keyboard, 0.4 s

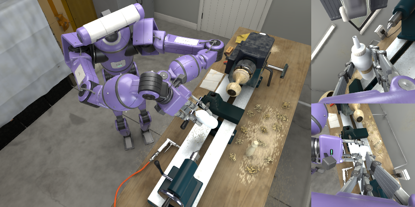R 90 665 477, 53 82 20, 48 -10 -87, 4. L 165 761 510, 70 31 -64, -68 55 -47, 50. Camera 1050, -4 79 61, 100 6 0

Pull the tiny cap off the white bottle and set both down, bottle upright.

R> a7 f9 s2 k1 q1 j1 x4 L> d9 r2 w3 k1 q2 j2 x4
